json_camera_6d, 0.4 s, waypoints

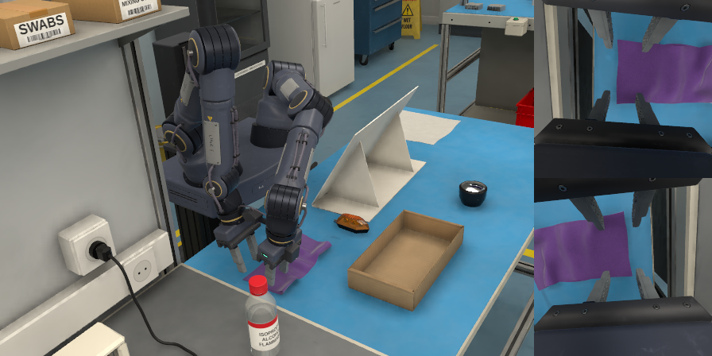R -45 206 1385, 27 89 37, -62 45 -64, 43. L 24 228 1334, -5 79 61, 62 -46 64, 42. Base. Camera 880, -8 -88 -47
{"right": {"position": [-0.045, 0.206, 1.385], "rotation": [0.738, 0.053, -0.673, -0.618, 0.455, -0.641], "gripper": 0.043}, "left": {"position": [0.024, 0.228, 1.334], "rotation": [-0.784, -0.414, 0.462, 0.618, -0.455, 0.641], "gripper": 0.042}, "base": [0.000, 0.000, 0.000]}

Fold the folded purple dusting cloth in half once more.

{"right": {"position": [-0.042, 0.221, 1.394], "rotation": [0.746, 0.048, -0.664, -0.607, 0.459, -0.649], "gripper": 0.043}, "left": {"position": [0.027, 0.242, 1.344], "rotation": [-0.792, -0.409, 0.453, 0.608, -0.459, 0.648], "gripper": 0.042}, "base": [0.000, 0.000, 0.000]}
